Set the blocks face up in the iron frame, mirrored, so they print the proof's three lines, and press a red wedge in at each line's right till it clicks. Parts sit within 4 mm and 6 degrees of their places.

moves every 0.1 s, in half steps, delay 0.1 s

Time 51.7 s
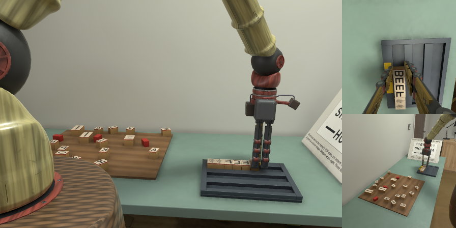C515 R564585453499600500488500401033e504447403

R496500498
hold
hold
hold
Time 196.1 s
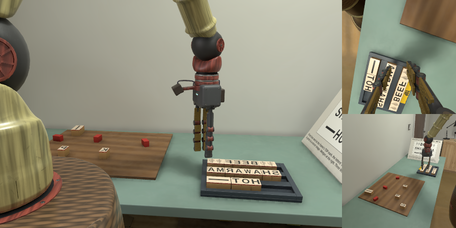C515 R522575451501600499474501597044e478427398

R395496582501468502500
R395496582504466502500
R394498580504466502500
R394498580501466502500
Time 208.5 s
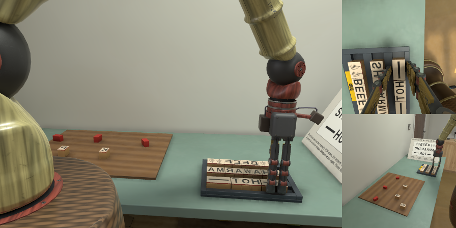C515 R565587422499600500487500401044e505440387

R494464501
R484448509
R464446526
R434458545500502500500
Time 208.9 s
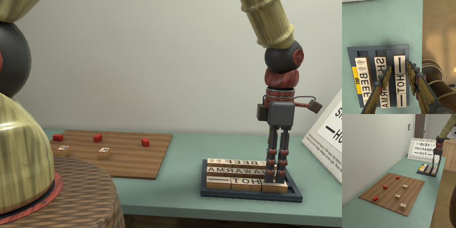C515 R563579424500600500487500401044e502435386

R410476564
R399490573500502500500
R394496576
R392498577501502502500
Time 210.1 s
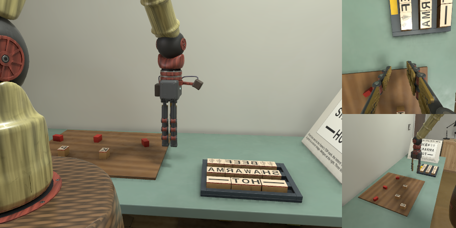C515 R498575472501600499482499402044e468429408

R392496577
R390498578501502502500
R391498579
R393498578504502502500
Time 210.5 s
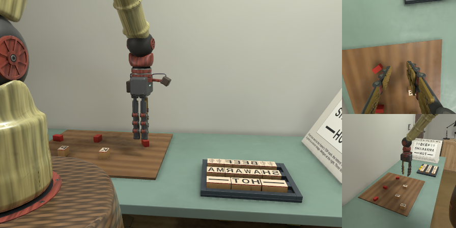C515 R478575487501600499481499402044e457432417

R393498578504504502500
R392502577
R398504575501502502500
R407510568
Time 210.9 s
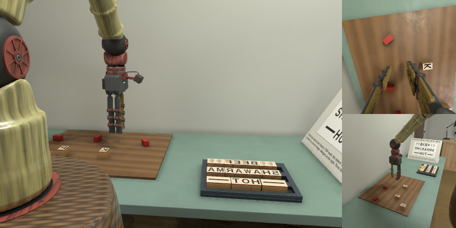C515 R455575505500600500479500402044e446437426

R424510556
R442510540503502501500
R464506526
R484502512
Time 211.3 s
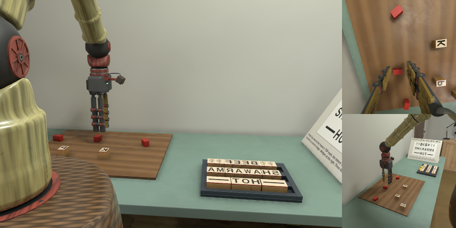C515 R437578518501600499478500403044e437445433

R495498503
hold
hold
hold
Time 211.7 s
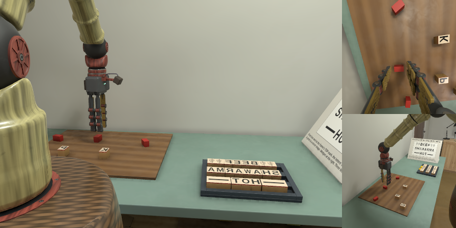C515 R436579519500600500478500403044e436446434

R502498499
hold
R500498500
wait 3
R501510497
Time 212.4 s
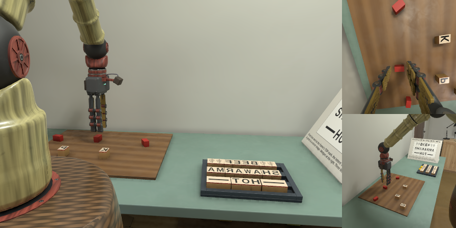C515 R436579519500600500478500403044e436446435

R501524497
R501532497500498500500
R502528499
R502518499
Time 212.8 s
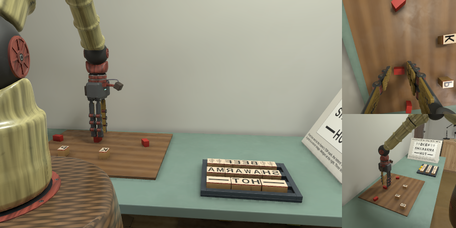C515 R436584519500600500478500402044e436449436

R501510497
hold
hold
R499496498500500500480
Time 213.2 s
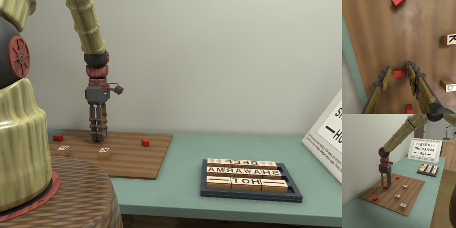C515 R436587519500600500479500402044e436451437

hold
hold
hold
hold
hold
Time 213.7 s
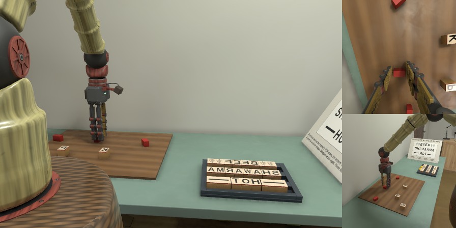C515 R436587519500600500479500402036e436451437

hold
hold
R502496499500500500491
hold
hold
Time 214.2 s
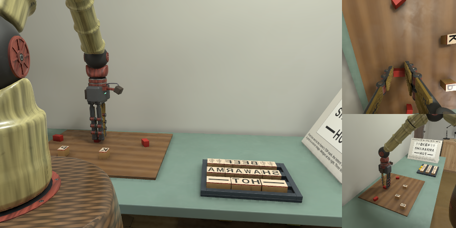C515 R436587519500600500479500402032e436451437

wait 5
R498496497
hold
hold
hold
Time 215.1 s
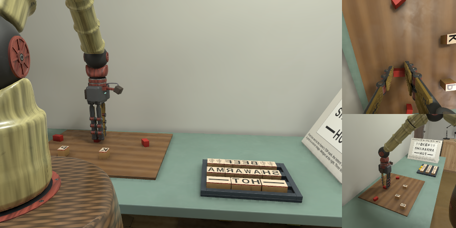C515 R435587519500600500478500402032e436451437

R501486497
R502472499
R503452498
R508442493
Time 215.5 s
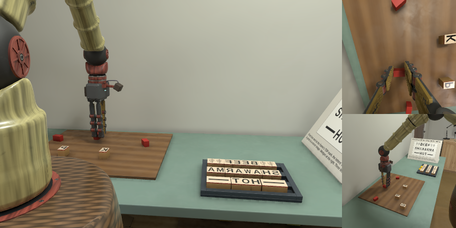C515 R436583519500600500479500402032e436449436

R530450485
R559468470
R591486457
R615492447500498500500
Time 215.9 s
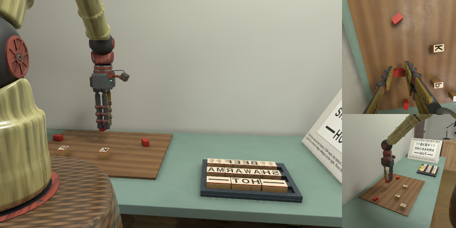C515 R444575515500600500479500402032e439442432

R625496441500496500500
R627496440
R626498438499498498500
R626496438499498498500
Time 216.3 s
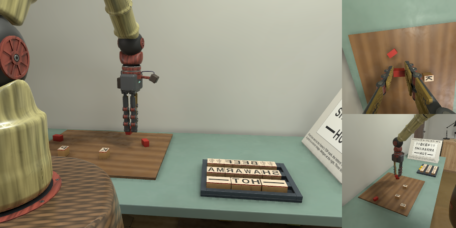C515 R471575503499600501480500402032e452437425

R626498438499498498500
R625496441499498498500
R625496441499498498500
R624496439499498498500
